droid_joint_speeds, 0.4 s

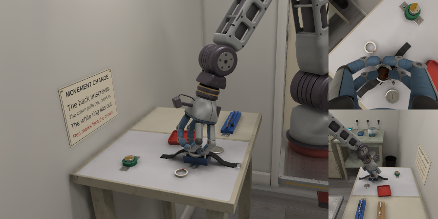R joints -46 8 133 1 16 89, 634 329 39, 26 27 -93, 72 -69 0, 5, tips 19 -13 128, 18 7 127, -18 19 131, -18 -19 130. Torso joints 296. Camera 388 1004 417, 39 -86 -33, -92 -39 -9

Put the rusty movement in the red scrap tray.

[0.01, -0.04, -0.02, 0.01, 0.06, -0.01, 0.97, 0.000, 0.000, 0.000, 0.000, 0.000, 0.000, 0.000, 0.000, 0.000, 0.000, 0.000, 0.000, 0.000]
